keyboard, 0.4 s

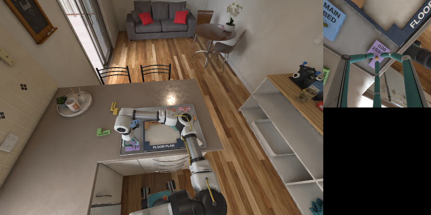R -215 895 338, 1 100 0, 23 0 -97, 24, tips 0 -19 199, 16 10 200, -16 9 199. Base. Camera 960, 0 80 60, 100 0 0

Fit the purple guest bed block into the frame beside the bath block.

> a4 f6 s2
